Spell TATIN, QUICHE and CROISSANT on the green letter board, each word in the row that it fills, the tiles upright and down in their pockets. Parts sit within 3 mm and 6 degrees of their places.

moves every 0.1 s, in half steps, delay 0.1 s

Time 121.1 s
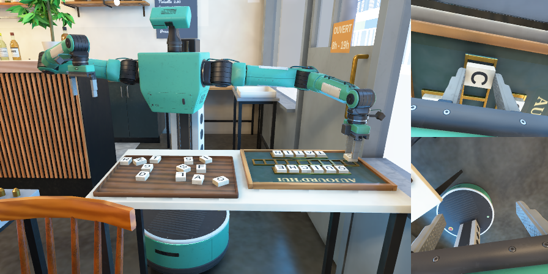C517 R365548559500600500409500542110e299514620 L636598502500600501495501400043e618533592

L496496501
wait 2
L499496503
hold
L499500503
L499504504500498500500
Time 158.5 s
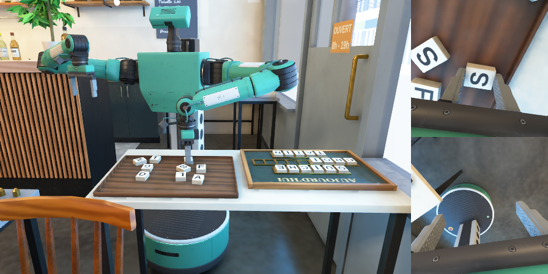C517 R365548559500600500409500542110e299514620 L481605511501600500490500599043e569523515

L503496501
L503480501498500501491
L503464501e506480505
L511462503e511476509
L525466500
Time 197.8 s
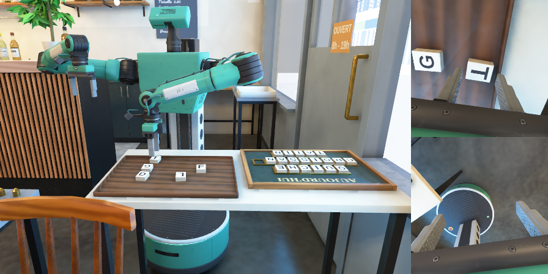C517 R365548559500600500409500542110e299514620 L447599515500600501513499599051e535516503

hold
hold
hold
L503510501
L503520503
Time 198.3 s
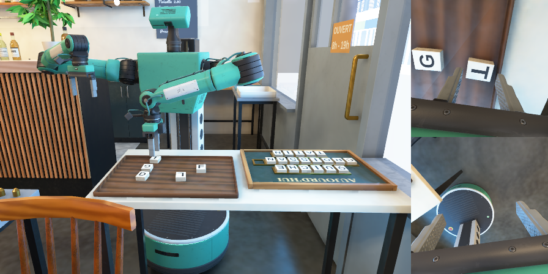C517 R365548559500600500409500542110e299514620 L447599515500600501513499599051e535515503

L503522503
L503520501
L503512501
L503504501498502501484
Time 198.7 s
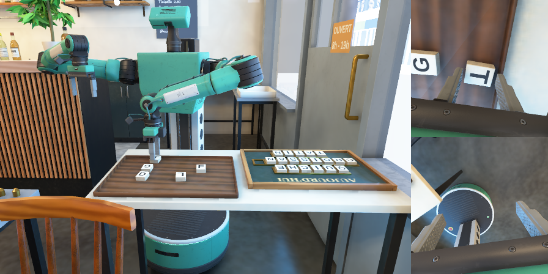C517 R365548559500600500409500542110e299514620 L448604515500600501513499599051e535518502

hold
L501500502500500500500
hold
L503496501500500500491
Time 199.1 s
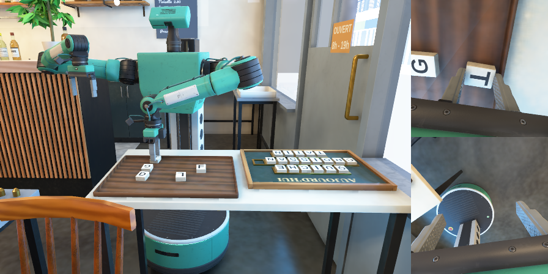C517 R365548559500600500409500542110e299514620 L448604515500600500514500599043e535519502

L503480501
L503464501501498502500
L509460501500494500500e512474505
L517464501500488500500
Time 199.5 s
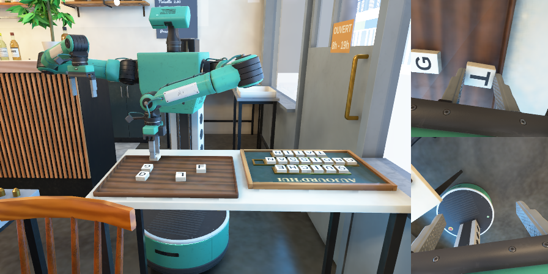C517 R365548559500600500409500542110e299514620 L448601515500600500513500599043e536517503

L529470499500474500500
L543478497500462500500
L558484496500452500500
L566488496500444500500e565490521
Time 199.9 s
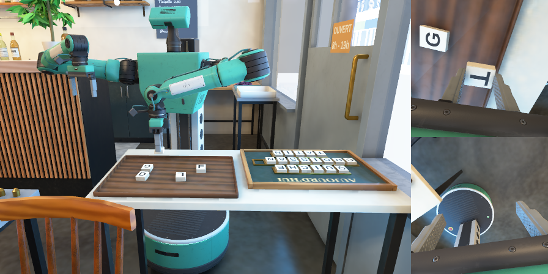C517 R365548559500600500409500542110e299514620 L455594514500600500489500599043e546512506

L568492495500440500500e564494524
L568498495500440500500e569502526
L570500495500440500500e570504530
L570498497500440500500e567502533
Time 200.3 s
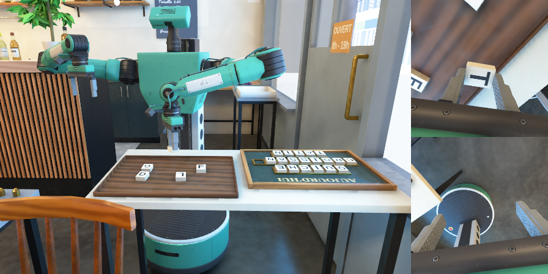C517 R365548559500600500409500542110e299514620 L470593513500600500446500584043e562512512

L568498497500440500500e566504536
L568500497502440499500e565506538
L568500495502440499500e563510541
L570498495500438500500e565508546
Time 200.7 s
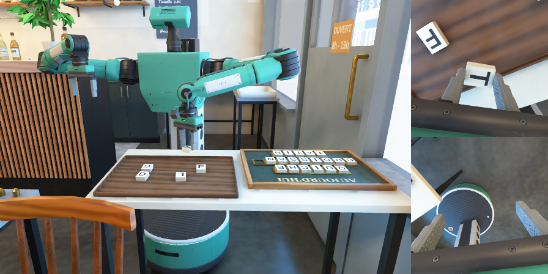C517 R365548559500600500409500542110e299514620 L483593512500600500417500556043e573513518

L568498495500440500500e561508548
L568498495500440500500e553510548
L568500495500440500500e549512549
L566500496500440500500e550514551
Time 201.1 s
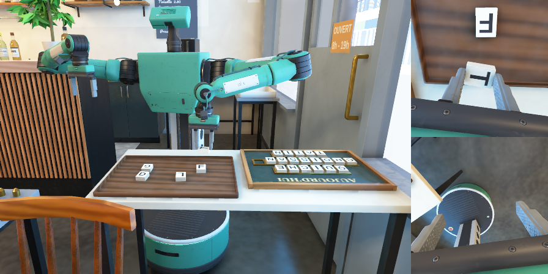C517 R365548559500600500409500542110e299514620 L500593510500600500400500505043e590516532

L566498498500440500500e549514554
L568498497500440500500
L568498495500440500500
L568498495499440498500
